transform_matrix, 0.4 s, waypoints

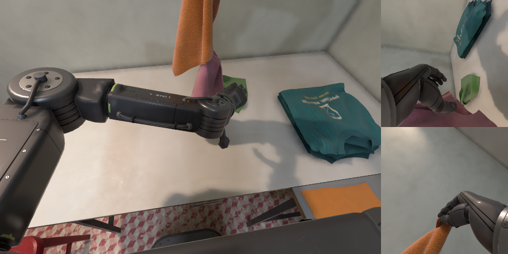R 555 -97 1391, 85 14 -50, 49 9 87, 0, tips 10 38 104, 18 43 106, 1 43 107, -10 35 100, -23 41 91. L 478 -183 1014, 67 -1 -74, -27 93 -26, 51, tips 13 -7 104, 18 -71 106, 4 -71 105, -10 -72 102, -23 -73 92. Base. Head -9 54. Camera 126 -12 1406, 57 -9 -81, -15 -99 0
right matrix: -0.167 0.494 0.854 0.555 0.986 0.086 0.143 -0.097 -0.003 0.865 -0.501 1.391; gripper: 0.000; thumb: 0.010 0.038 0.104; index: 0.018 0.043 0.106; middle: 0.001 0.043 0.107; ring: -0.010 0.035 0.100; little: -0.023 0.041 0.091
left matrix: -0.686 -0.273 0.674 0.478 -0.376 0.927 -0.008 -0.183 -0.623 -0.259 -0.738 1.014; gripper: 0.051; thumb: 0.013 -0.007 0.104; index: 0.018 -0.071 0.106; middle: 0.004 -0.071 0.105; ring: -0.010 -0.072 0.102; little: -0.023 -0.073 0.092
base: 0.000 0.000 0.000
head: -0.151 0.948

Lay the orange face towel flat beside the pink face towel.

right matrix: -0.166 0.493 0.854 0.555 0.986 0.087 0.142 -0.097 -0.004 0.865 -0.501 1.391; thumb: 0.017 0.068 0.087; index: 0.016 0.024 0.096; middle: 0.004 0.033 0.100; ring: -0.009 0.034 0.101; little: -0.022 0.040 0.091
left matrix: -0.685 -0.273 0.675 0.514 -0.376 0.927 -0.007 -0.174 -0.624 -0.259 -0.738 1.013; gripper: 0.052; index: 0.018 -0.071 0.105; ring: -0.011 -0.072 0.102
